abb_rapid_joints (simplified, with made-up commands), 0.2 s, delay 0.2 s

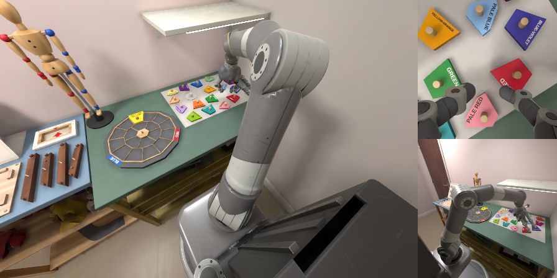R joints 64 20 37 92 -33 62 85, 573 -355 84, 27 -18 -95, -57 -82 0, 34, tips 0 -30 176, 30 124 157, 0 28 178, -30 124 157. Torso joints 515. Base. Camera 4 117 557, 52 -32 -79, -52 -85 0
MoveAbsJ [64.0,20.1,36.9,92.3,-33.1,62.4,84.5], v10, fine, tool0;
g_MoveTo 33.9;
Set_thumb [0.0,-29.6,176.1];
Set_index [30.3,124.5,156.9];
Set_middle [0.0,27.6,178.1];
Set_ring [-30.3,124.5,156.9];
Set_torso [514.9];
Set_base [0.0,0.0,0.0];

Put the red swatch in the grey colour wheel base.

MoveAbsJ [64.2,24.3,33.5,87.5,-35.3,63.8,85.1], v150, fine, tool0;
g_MoveTo 33.7;
Set_thumb [0.0,-29.4,176.0];
Set_index [30.3,124.6,156.8];
Set_middle [0.0,26.8,178.0];
Set_ring [-30.3,124.5,156.8];
